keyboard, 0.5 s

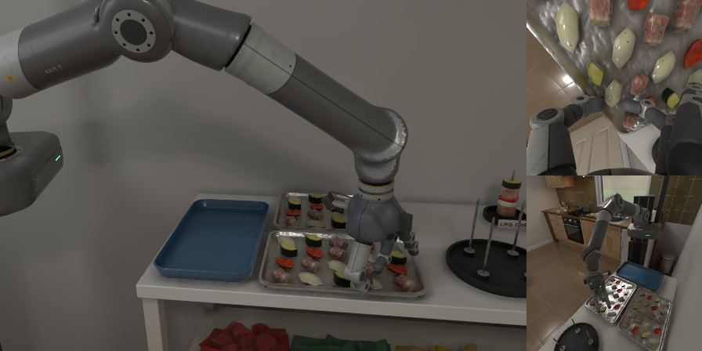R 201 468 710, 7 99 8, 64 -10 76, 26, tips 0 -26 158, 30 118 163, 0 23 160, -30 116 164. Base. Camera 491, 0 35 94, 100 1 0

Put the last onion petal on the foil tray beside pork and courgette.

> r37 k1 j1 index 0 4 -3 ring 0 5 -5
